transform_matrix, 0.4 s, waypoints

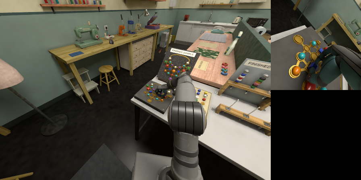R 526 57 43, 0 0 -100, 45 89 0, 7, tips 16 25 91, 15 50 92, 6 38 53. Base. Head 8 42. Camera 39 171 527, 73 10 -68, 14 -99 0
matrix: -0.894 0.448 -0.001 0.526 0.448 0.894 0.000 0.057 0.001 -0.001 -1.000 0.043; gripper: 0.007; thumb: 0.016 0.025 0.091; index: 0.015 0.050 0.092; middle: 0.006 0.038 0.053
base: 0.000 0.000 0.000
head: 0.140 0.731

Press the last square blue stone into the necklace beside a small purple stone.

matrix: -0.895 0.446 -0.001 0.526 0.446 0.895 0.000 0.058 0.001 -0.001 -1.000 0.027; gripper: 0.000; thumb: 0.018 0.048 0.077; index: 0.020 0.029 0.077; middle: 0.006 0.038 0.052
